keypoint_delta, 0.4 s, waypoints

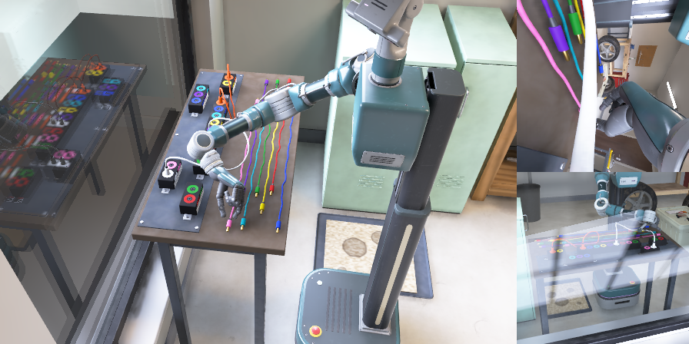R -81 1069 952, -9 66 -75, 99 -2 -13, 8, tips 15 30 125, 15 64 125, 7 43 74, -10 40 66, -21 39 60. Base. Camera 1120, 0 69 73, 100 0 0

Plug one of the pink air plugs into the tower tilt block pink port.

R496509503499499501499499501t500500500i500500500m500500500r500500500l500500500 B500500500
